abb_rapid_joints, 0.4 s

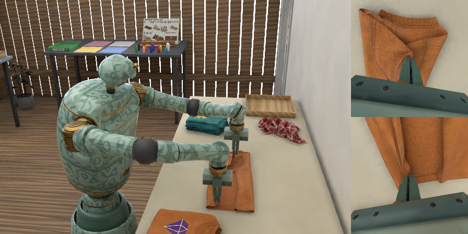R joints 108 14 -110 66 -104 89 -78, 616 -96 35, 0 0 -100, 98 20 0, 3. L joints 79 33 -55 76 114 -133 3, 610 261 55, -1 1 -100, 98 19 -1, 2. Torso joints 222. Base. Camera 915 -1287 919, -33 85 -40, 93 35 -3
T_ROB_R: MoveAbsJ [108.1,14.0,-110.1,65.9,-103.6,88.7,-78.3], vmax, fine, tool0;
T_ROB_R: g_MoveTo 2.7;
T_ROB_L: MoveAbsJ [79.5,32.9,-54.6,75.7,113.8,-133.4,3.3], vmax, fine, tool0;
T_ROB_L: g_MoveTo 2.1;
Set_torso [221.6];
Set_base [0.0,0.0,0.0];

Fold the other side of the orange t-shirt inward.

T_ROB_R: MoveAbsJ [107.6,13.6,-110.2,64.9,-103.7,88.5,-78.6], vmax, fine, tool0;
T_ROB_R: g_MoveTo 0.0;
T_ROB_L: MoveAbsJ [78.0,32.2,-53.4,74.8,111.0,-132.4,1.6], vmax, fine, tool0;
T_ROB_L: g_MoveTo 0.0;
Set_base [-0.1,0.0,0.0];
